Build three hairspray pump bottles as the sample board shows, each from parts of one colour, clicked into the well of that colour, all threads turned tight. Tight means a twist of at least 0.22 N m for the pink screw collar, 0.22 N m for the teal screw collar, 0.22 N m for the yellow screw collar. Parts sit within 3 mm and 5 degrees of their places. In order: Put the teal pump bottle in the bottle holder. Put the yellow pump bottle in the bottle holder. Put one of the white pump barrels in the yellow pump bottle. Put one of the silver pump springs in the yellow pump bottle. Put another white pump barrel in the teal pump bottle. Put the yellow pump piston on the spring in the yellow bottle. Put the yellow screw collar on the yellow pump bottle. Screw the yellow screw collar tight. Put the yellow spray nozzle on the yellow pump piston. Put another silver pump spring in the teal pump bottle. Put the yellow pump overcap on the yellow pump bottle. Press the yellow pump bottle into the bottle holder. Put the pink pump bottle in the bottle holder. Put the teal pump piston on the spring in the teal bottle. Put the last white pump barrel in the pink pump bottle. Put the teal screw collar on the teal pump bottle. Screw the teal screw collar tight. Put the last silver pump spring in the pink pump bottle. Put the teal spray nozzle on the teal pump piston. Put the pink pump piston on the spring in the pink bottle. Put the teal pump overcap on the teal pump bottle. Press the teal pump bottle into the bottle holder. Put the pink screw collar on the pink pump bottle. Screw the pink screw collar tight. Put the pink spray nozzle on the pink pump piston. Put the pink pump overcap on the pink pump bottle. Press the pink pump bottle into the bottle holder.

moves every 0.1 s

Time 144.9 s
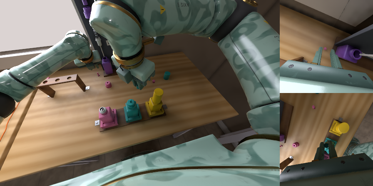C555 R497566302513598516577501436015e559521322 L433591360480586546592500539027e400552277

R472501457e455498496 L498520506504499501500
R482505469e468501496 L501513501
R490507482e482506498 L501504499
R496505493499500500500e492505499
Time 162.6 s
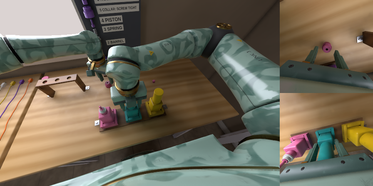C555 R491589294500600500597500525062e558535323 L453600339500600500405500533053e409527284

L499518499
L500516499
L500512500
L500507500
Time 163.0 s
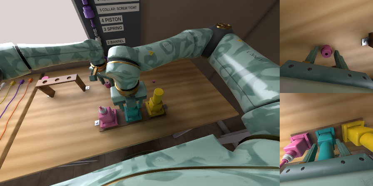C555 R491589294500600500597500525062e558535323 L453606339500600500405500533053e410531285

R500498500 L500503500500500500460
R500488500 L500502499500500500460
R500474499 L500501499500500500460
R501460499 L500501499500500500490
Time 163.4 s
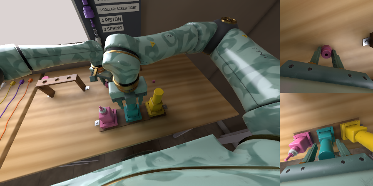C555 R491581294500600500597500525062e557531323 L453607339500600500405500532035e410532285

R500452500 L500501499500500500490
R502457503500499500500 L500501499500500500490
R505467507500498500500 L500499499
R512482520500497500500 L501488497500498500500
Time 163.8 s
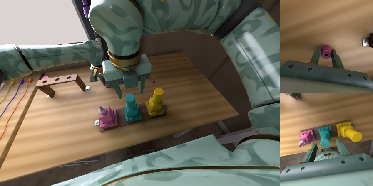C555 R493565296500600500596500527062e559519322 L453607339500600500405500532035e410532285

R519494532500496500500 L502475494500494500500
R525503541500496500500 L505466481500484500500e491469492
R527509545500495500471 L508464467500473500500e488459487
R527517544500494500500 L508462458499466500500e490454484
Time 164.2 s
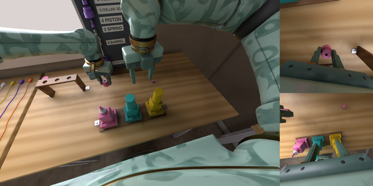C555 R503567315500600499594500534041e574519320 L455592329500600501400500503035e406519281

R526524543500494500500 L509461455499464499500
R525530542501495500500 L510460454499463499500
R523533540501495500500 L510461453498463499500
R523535539501494500500 L510462453498464500500
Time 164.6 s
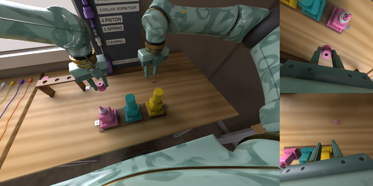C555 R514580333500600499591501542033e585525318 L459575309500600501414501449035e403499271

R522535538501494500500 L509465453499465500500
R519533533501495500500 L507473457499469499500
R516532527501496500500 L505483463499474499500
R509530516501497500500 L503495473499483500500
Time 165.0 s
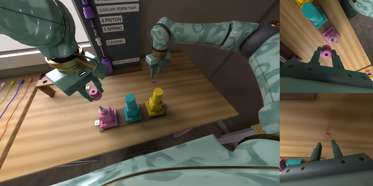C555 R522595347500600499588500548033e588532318 L462566292500600501443501418035e404483259

R503525506 L502504483499491500500
R500514501 L501505492499496500500
hold
R499500499
